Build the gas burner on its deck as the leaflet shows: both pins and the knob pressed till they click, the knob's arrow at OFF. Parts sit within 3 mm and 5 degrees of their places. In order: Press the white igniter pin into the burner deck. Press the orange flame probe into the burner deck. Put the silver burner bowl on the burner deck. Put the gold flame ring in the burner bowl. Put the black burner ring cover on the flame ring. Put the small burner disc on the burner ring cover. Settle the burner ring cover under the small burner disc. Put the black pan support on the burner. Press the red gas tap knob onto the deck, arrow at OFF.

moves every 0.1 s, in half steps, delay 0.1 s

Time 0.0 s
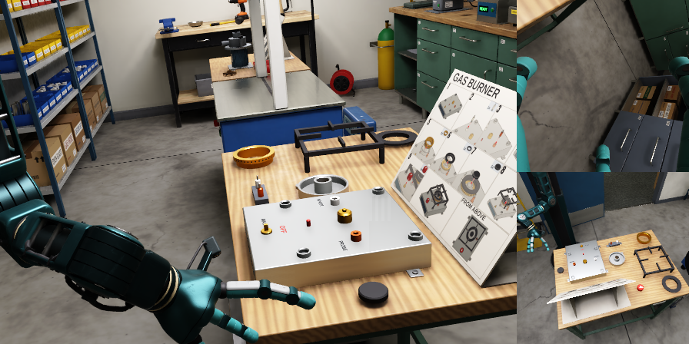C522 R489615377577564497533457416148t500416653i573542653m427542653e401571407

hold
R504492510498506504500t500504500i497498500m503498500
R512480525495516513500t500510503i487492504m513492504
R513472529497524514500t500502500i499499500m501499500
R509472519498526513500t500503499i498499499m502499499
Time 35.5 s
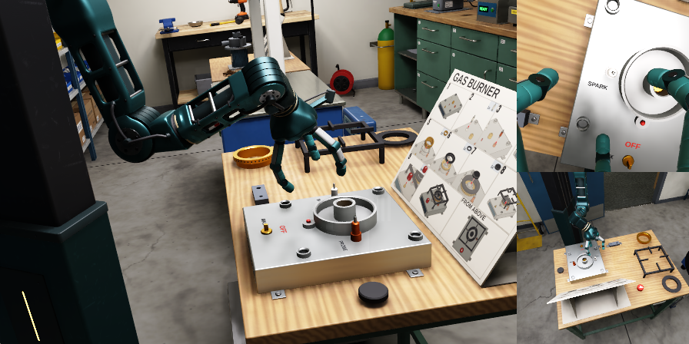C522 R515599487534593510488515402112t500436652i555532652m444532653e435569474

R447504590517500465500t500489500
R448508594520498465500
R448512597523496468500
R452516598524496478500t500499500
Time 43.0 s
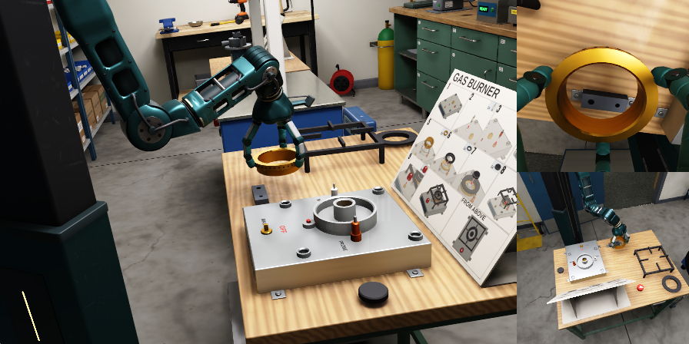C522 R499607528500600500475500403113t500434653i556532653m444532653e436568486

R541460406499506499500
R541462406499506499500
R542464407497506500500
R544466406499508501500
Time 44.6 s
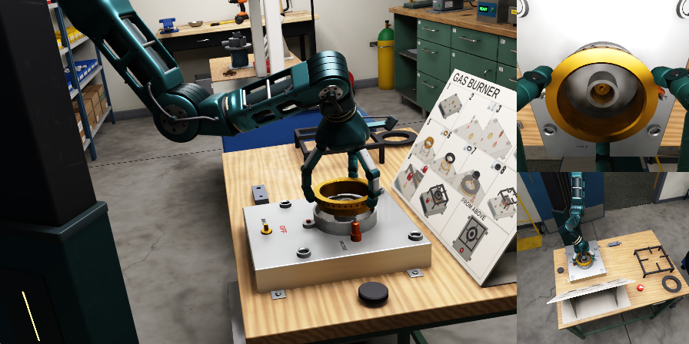C522 R528603466500600500461500408113t500434653i556532653m444532653e459558466

R497496500
hold
R497498500
R496500498
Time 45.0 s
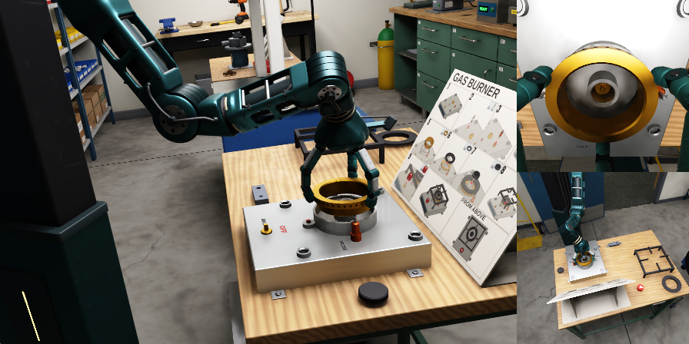C522 R528604466500600500461500408113t500434653i556532653m444532653e458559466

R496506498
R497510497
R499512499
R500514500
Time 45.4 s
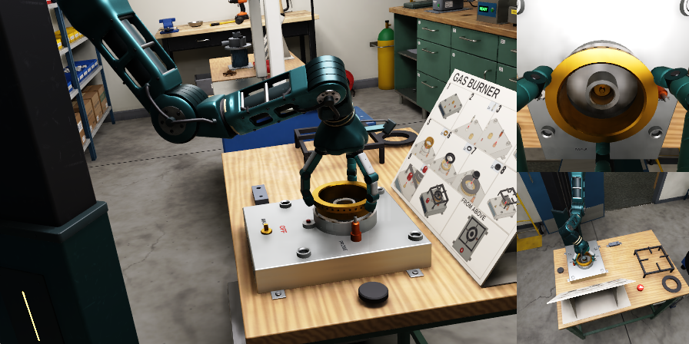C522 R527606465500600500461500408113t500434653i556532653m444532653e458559466

R499514501
R499512501
R497508500
R499502499501500499500
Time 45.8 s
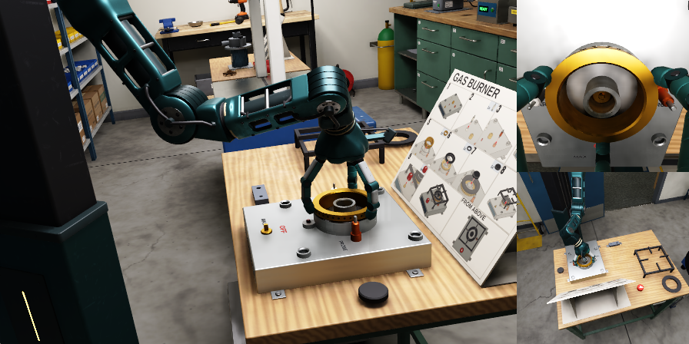C522 R527610465500600500461499408113t500434653i556532653m444532653e457559467

hold
hold
R500500500t500514501i481489500m518489500
Rt500505501i493496501m506496501
Rt500499500i501500500m499500500
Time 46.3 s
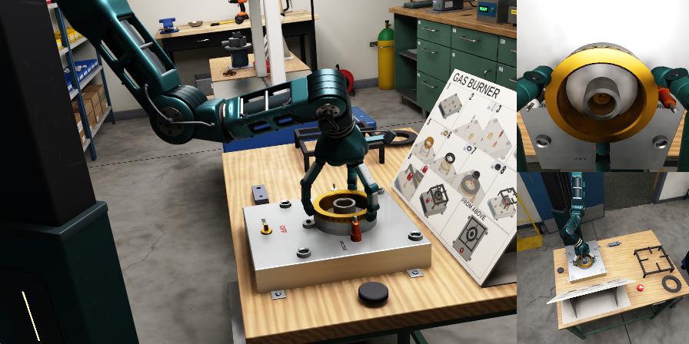C522 R527610465500600500461500408113t500434653i556532653m444532653e457559466

Rt500499500i501501500
R500498500t500499500i501501500m499501500
R499494501
R496476504501500499500t500497500i503501500m497501500
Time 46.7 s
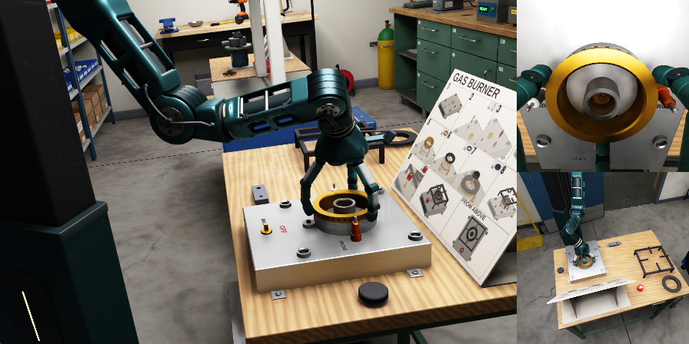C522 R527610465500600500461500408118t500432653i558533653m442533653e457559466

R488460514502500493500t500492500i507504500m492504500
R473462538505500482500t500489500i511506500m490506500
R456472565508498471500i508505500
R446482580512498462500t500497500
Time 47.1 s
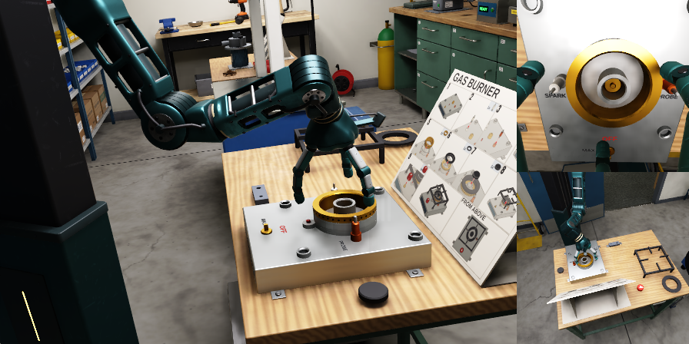C522 R524603471509600503462506408138t500422653i567539653m433538653e452562468

R444488584512496459500
R445492583513496461500
R447494584514496462500
R445494588516496464500
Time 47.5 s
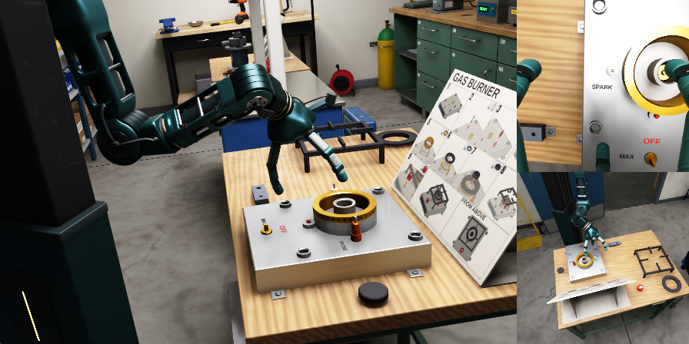C522 R514600488537592511468524408142t500420653i569540653m431540653e428570475

R446494593516496464500
R445494597518494467500
R446494601520492471500
R452494601521490481500
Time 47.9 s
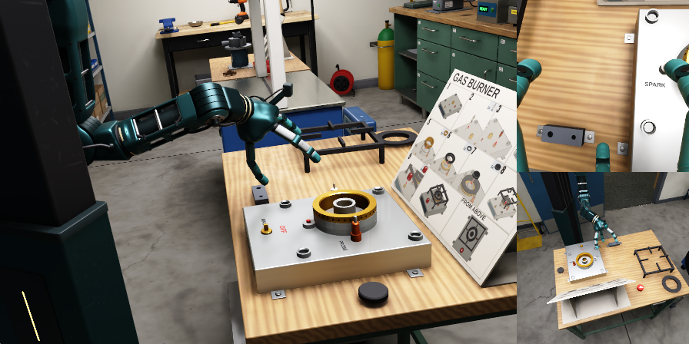C522 R503598508557579522479540411142t500421653i569540653m431540653e404570478

R456494603522486491500
R460494604520484501500
R463492607518484505500
R463490610517484509500
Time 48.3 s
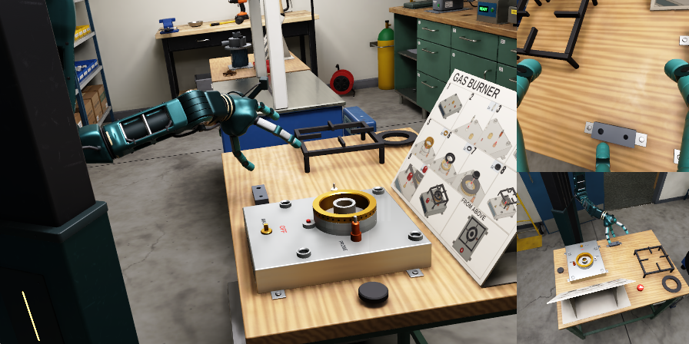C522 R495597530559572537489553416142t500421653i569540653m431540653e396569472

R461492609515482511500
R460492607512482510500
R461490609512484510500
R461490609509484510500
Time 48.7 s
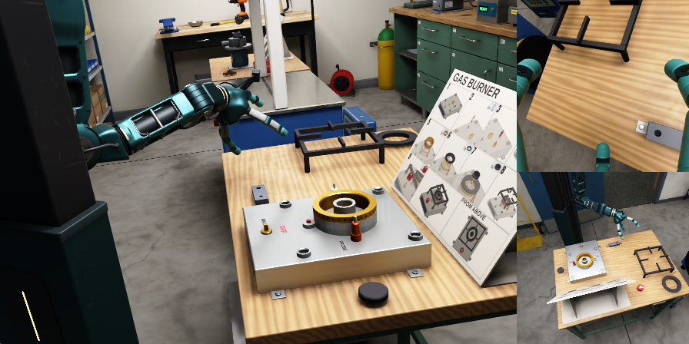C522 R486595553549571550495560420142t500421653i569540653m431540653e404570469

R465492598508486509500
R476494563505490506500
R490498525
hold
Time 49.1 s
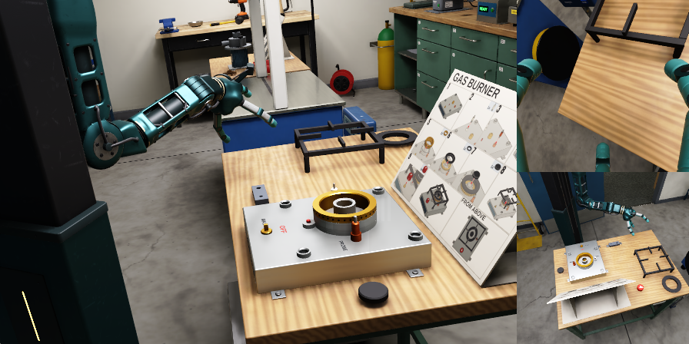C522 R480593570541571557498564423142t500421653i569540653m431540653e412571474

hold
hold
R500500500
B503500497
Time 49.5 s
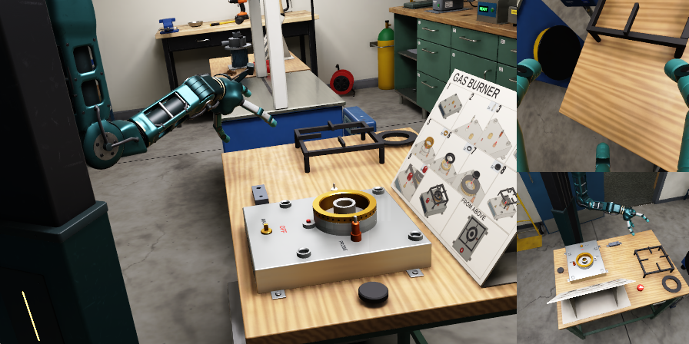C522 R480593570541571558498564423142t500421653i569540653m431540653e412571474

B511500488
B522500475
R504502504 B534499460
B545498448
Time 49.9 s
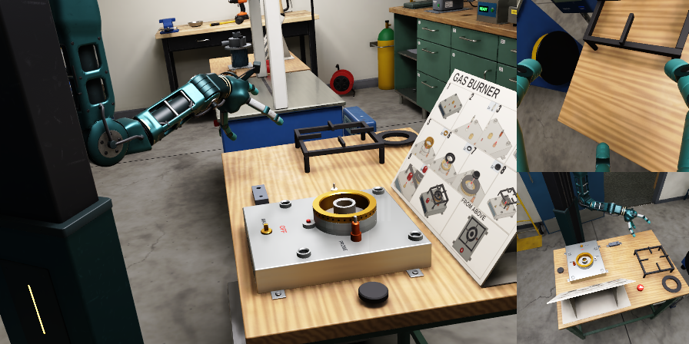C522 R487593571544570556495564424142t500421653i569540653m431540653e415571478

R508504506 B554497438
B561496432
R503502500500502500500 B566496426
B568495425
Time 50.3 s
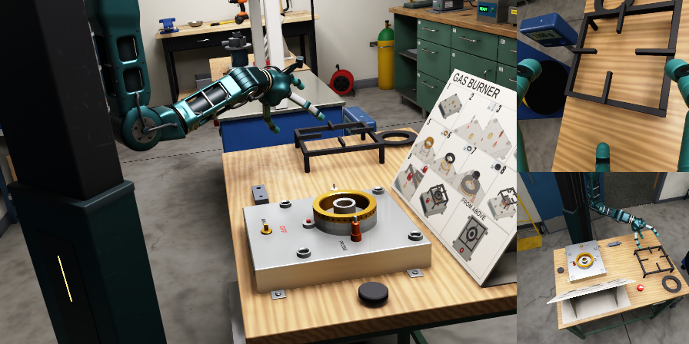C522 R518593576553571547480564426142t500421653i569540653m431540653e428571496

B568495424
R503500497 B566495427
B561496433
B555497440
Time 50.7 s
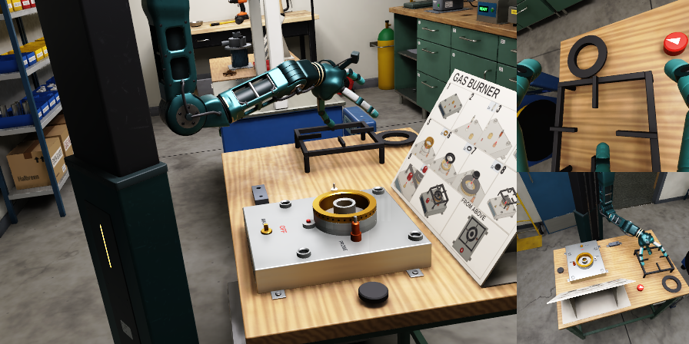C522 R555593573562571534464564432142t500421653i569540653m431540653e449571515

R497498497 B546497450
B536498460
B524499474
R493496498 B512499488
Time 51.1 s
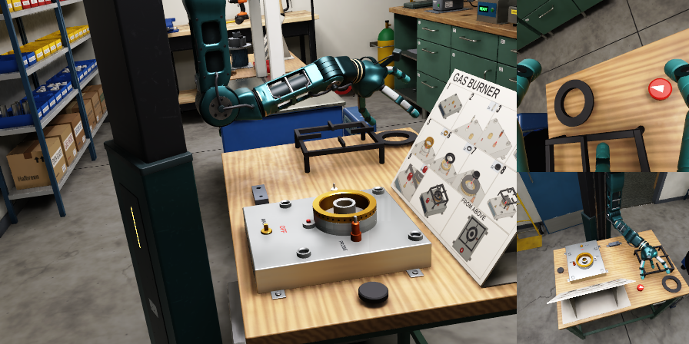C522 R578594567566571525455564438142t500421653i569540653m431540653e466571525

R492496500
hold
hold
R501500501501498501500
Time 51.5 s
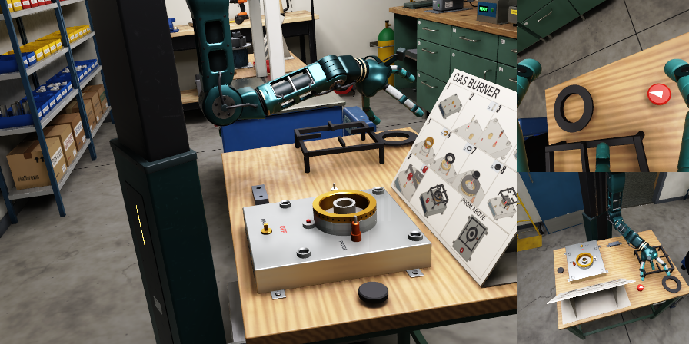C522 R579593567567570524455564438142t500421653i569540653m431540653e469571527

hold
R504502502500500500500
hold
hold
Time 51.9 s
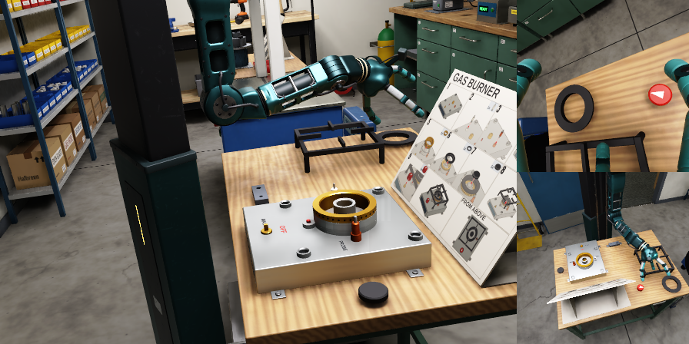C522 R580593567566571525454564438142t500421653i569540653m431540653e469571527

hold
hold
R527522529507502502500t500501500 B500500500
R553544560513502505500t500505501i494497502m506497502
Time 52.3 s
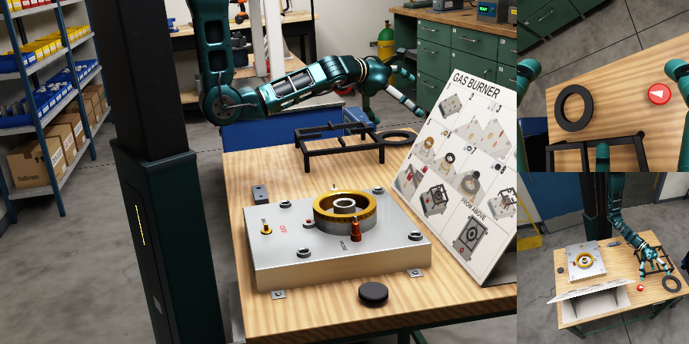C522 R580593567567570525454564439142t500421653i569540653m431540653e469571527

R562548573505502517500t500501500i499499500m501499500
R558542569494502529500t500503500i495497501m505497501
R545534564490500536500t500509501i488493502m512493502
R527530556487500536500t500500499i499500500m501500500
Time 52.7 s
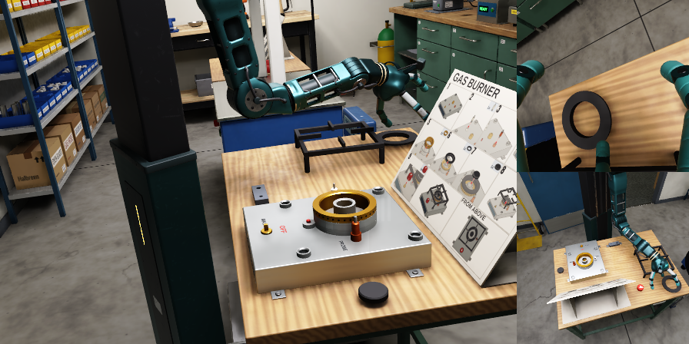C522 R592603582556579525444558440133t500424653i565537654m436537654e485570532

R510526553484502536500t500496499i505503498m494503498
R501524551483502537500
R495524551483502537500
R489524551484500536500
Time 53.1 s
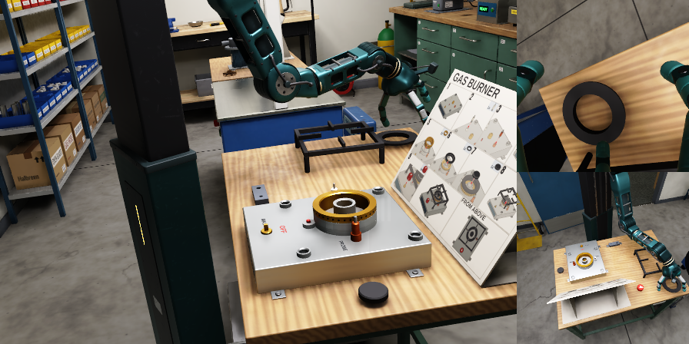C522 R593610592533593515431534436137t500423653i566538653m434538653e502565541

R484524550484500536500
R481526547484500536500
R483532540486502529500
R486536529489500521500
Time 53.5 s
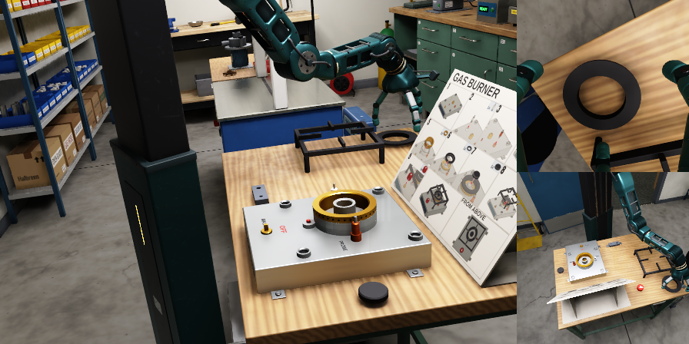C522 R589616602507600504426508434138t500422653i567539652m433539652e514557552

R491526517495500513500
R497508506
R499500499500500500500
hold
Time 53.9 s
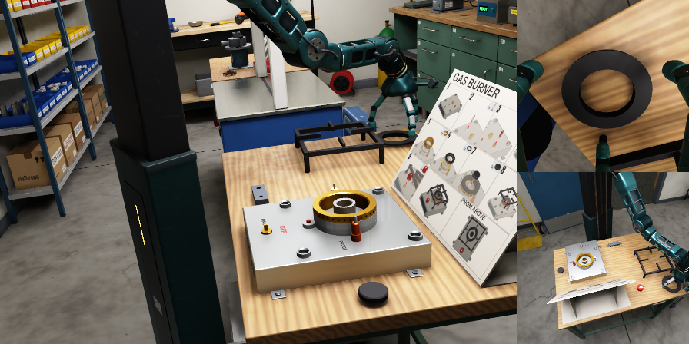C522 R588620605500600500425500434138t500422653i567539652m433539652e520551558

hold
R497514500
R496526501500502500500
R492532500
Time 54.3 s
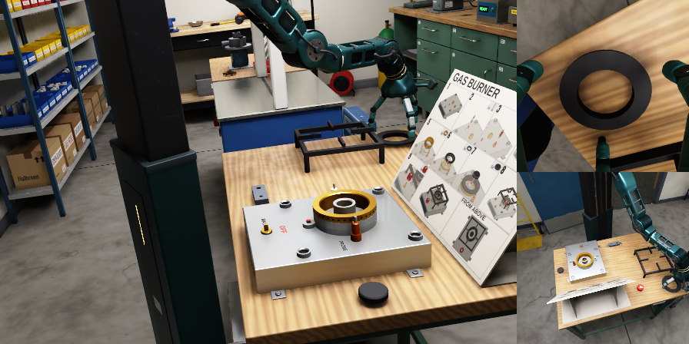C522 R587622605500600500425500434138t500422653i567539652m433539652e520551558

R492528500
R493522498
R497516500t500504500i497499500m503498500
R497510500t500506500i496497500m505497500
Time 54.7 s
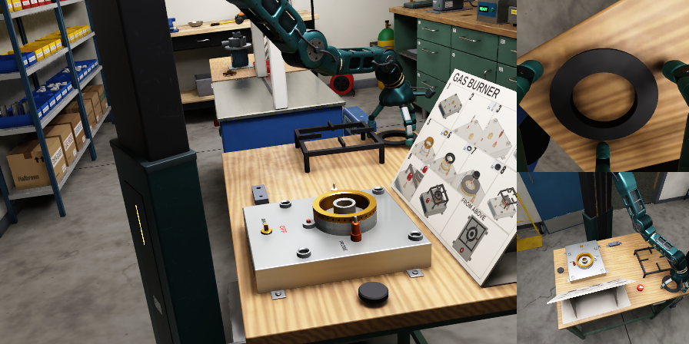C522 R586627605500600500425500434138t500423653i567539652m433539652e520551558

R497506500i496498500
R497504500i496498500m505497500
R497502500t500501500i496498500m505497500
R497500500t500502500i496498500m505497500
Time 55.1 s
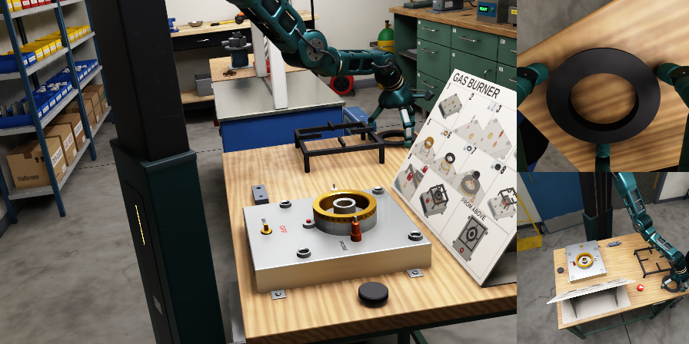C522 R585628605500600500425500434125t500429653i562536652m439535652e520551558

R497498500t500503500i496498500m500500501
Rt500503500i496497500m499500500
Rt500503500i500500501
R500500500i495497501m506497501
Rt500507501i488493501m513492501
